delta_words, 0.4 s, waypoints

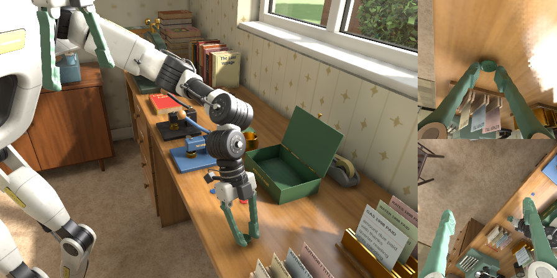R -239 180 544, 0 100 0, 40 0 92, 124. L 101 611 529, 23 91 -34, 81 1 58, 27. Camera 638, 0 52 86, 100 0 0

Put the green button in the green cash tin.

R right 0 L right 3 up 52 away 8 tipaway 0 close 4
